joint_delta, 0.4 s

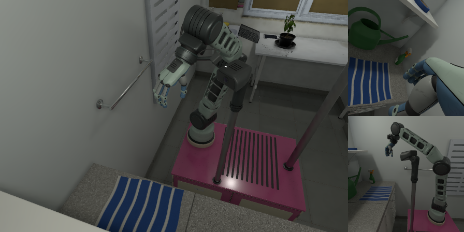R joints 26 -16 90 57 7 86 17, 292 442 1326, 0 -1 -100, 59 81 -1, 55, tips 13 6 105, 18 73 106, 3 73 105, -10 74 102, -23 75 92. Camera 141 909 1701, 23 -71 -67, -95 -30 0

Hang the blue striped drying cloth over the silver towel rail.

R522583542609514380329501t500500500i500500500m500501500r500500500l500500500
